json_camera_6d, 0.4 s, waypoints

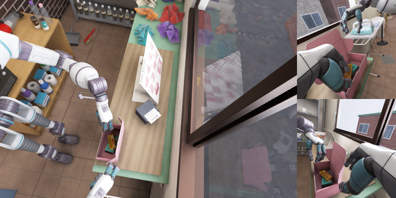R -214 356 833, -12 -11 99, 76 -66 2, 52, tips 22 21 153, 30 94 155, 6 94 155. L -267 161 1003, -21 69 70, -62 -65 45, 23, tips 21 -36 153, 30 -80 155, 6 -80 154. Base. Camera 1949, 11 -43 -90
{"right": {"position": [-0.214, 0.356, 0.833], "rotation": [-0.644, -0.748, -0.157, 0.755, -0.655, 0.021], "gripper": 0.052, "thumb": [0.022, 0.021, 0.153], "index": [0.030, 0.094, 0.155], "middle": [0.006, 0.094, 0.155]}, "left": {"position": [-0.267, 0.161, 1.003], "rotation": [-0.757, 0.335, -0.561, -0.618, -0.646, 0.448], "gripper": 0.023, "thumb": [0.021, -0.036, 0.153], "index": [0.030, -0.080, 0.155], "middle": [0.006, -0.080, 0.154]}, "base": [0.000, 0.000, 0.000]}

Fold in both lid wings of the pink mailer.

{"right": {"position": [-0.155, 0.363, 0.867], "rotation": [-0.352, -0.875, -0.333, 0.913, -0.399, 0.083], "gripper": 0.052, "thumb": [0.022, 0.021, 0.153], "index": [0.030, 0.093, 0.154], "middle": [0.006, 0.093, 0.155]}, "left": {"position": [-0.276, 0.179, 1.008], "rotation": [-0.482, 0.476, -0.736, -0.864, -0.399, 0.308], "gripper": 0.024, "thumb": [0.022, -0.035, 0.153], "index": [0.030, -0.079, 0.154], "middle": [0.006, -0.081, 0.154]}, "base": [0.000, 0.000, 0.000]}
